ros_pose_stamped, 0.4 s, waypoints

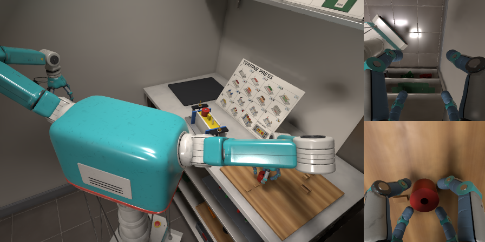R 251 -546 46, 1 0 -100, -7 -100 0, 58, tips 0 -35 123, 35 0 123, 0 36 123, -35 0 123. L 250 504 189, 0 0 -100, -7 100 0, 89, tips 0 51 123, 51 0 123, 0 -51 123, -51 0 123. Base. Camera -474 -339 831, 76 21 -62, 31 -95 6
right_pose: {position: {x: 0.2512, y: -0.5457, z: 0.0464}, orientation: {x: -0.999, y: 0.035, z: -0.004, w: 0.002}}
right_gripper: {position: 0.0575}
right_thumb: {thumb_x: 0.0000, thumb_y: -0.0353, thumb_z: 0.1233}
right_index: {index_x: 0.0354, index_y: 0.0000, index_z: 0.1232}
right_middle: {middle_x: 0.0000, middle_y: 0.0356, middle_z: 0.1233}
right_ring: {ring_x: -0.0354, ring_y: 0.0000, ring_z: 0.1233}
left_pose: {position: {x: 0.2496, y: 0.5044, z: 0.1892}, orientation: {x: 0.035, y: -0.999, z: -0.001, w: 0.001}}
left_gripper: {position: 0.0893}
left_thumb: {thumb_x: 0.0000, thumb_y: 0.0514, thumb_z: 0.1230}
left_index: {index_x: 0.0508, index_y: 0.0000, index_z: 0.1233}
left_middle: {middle_x: 0.0000, middle_y: -0.0513, middle_z: 0.1232}
left_ring: {ring_x: -0.0512, ring_y: 0.0000, ring_z: 0.1232}
base: {forward: 0.0000, left: 0.0000, turn_left: 0.000}

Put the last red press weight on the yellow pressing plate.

right_pose: {position: {x: 0.2513, y: -0.5458, z: 0.0424}, orientation: {x: -0.999, y: 0.035, z: -0.004, w: 0.001}}
right_gripper: {position: 0.0415}
right_thumb: {thumb_x: 0.0000, thumb_y: -0.0263, thumb_z: 0.1233}
right_index: {index_x: 0.0272, index_y: 0.0000, index_z: 0.1232}
right_middle: {middle_x: 0.0000, middle_y: 0.0274, middle_z: 0.1233}
right_ring: {ring_x: -0.0272, ring_y: 0.0000, ring_z: 0.1233}
left_pose: {position: {x: 0.2498, y: 0.5044, z: 0.1892}, orientation: {x: 0.035, y: -0.999, z: -0.002, w: 0.001}}
left_gripper: {position: 0.0897}
left_thumb: {thumb_x: 0.0000, thumb_y: 0.0518, thumb_z: 0.1229}
left_index: {index_x: 0.0518, index_y: 0.0000, index_z: 0.1232}
left_middle: {middle_x: 0.0000, middle_y: -0.0517, middle_z: 0.1231}
left_ring: {ring_x: -0.0517, ring_y: 0.0000, ring_z: 0.1231}
base: {forward: -0.0001, left: 0.0000, turn_left: 0.000}
